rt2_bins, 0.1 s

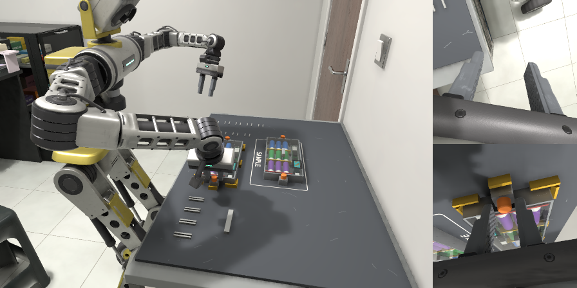R 405 -258 44, 5 53 -85, -100 10 1, 24. L 320 310 97, -18 -25 -95, -82 57 0, 49. Base. Camera 460 -993 516, -6 89 -45, 100 8 1

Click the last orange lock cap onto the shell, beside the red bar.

0 128 128 129 127 128 128 187 128 128 128 128 128 128 141 128 128 128
